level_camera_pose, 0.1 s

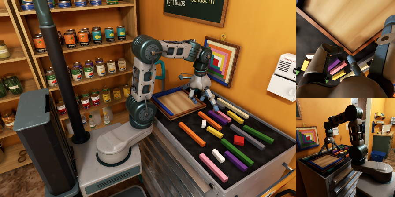R 263 545 834, 8 100 5, 87 -10 48, 22, tips 0 -21 157, 124 0 138, 0 21 157, -124 0 138. Base. Camera 1567, -1 54 84, 100 2 0
R566636459508600505587490548022t500500500i500500500m500500500r500500500 B500500500

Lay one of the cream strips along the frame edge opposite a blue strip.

R582636458512599507587486547023m500501500
